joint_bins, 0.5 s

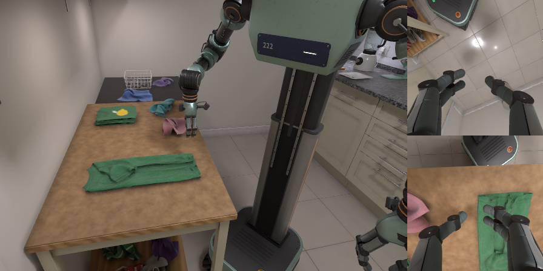R joints -41 41 131 30 -83 -32, 229 -327 121, 0 0 -100, 54 84 0, 29, tips 0 -23 145, 12 22 147, -12 22 147. L joints -12 46 110 45 -92 -52, 370 412 151, -1 0 -100, -41 91 0, 35, tips 0 27 145, 12 -26 147, -12 -26 146. Torso joints 852. Base. Camera 874 320 632, -65 -57 -50, -68 73 5

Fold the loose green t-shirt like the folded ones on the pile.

132 124 126 127 123 124 58 128 128 128 128 128 128 128 128 128 132 124 124 125 125 124 72 128 128 128 128 128 128 128 128 128 128 47 138 79
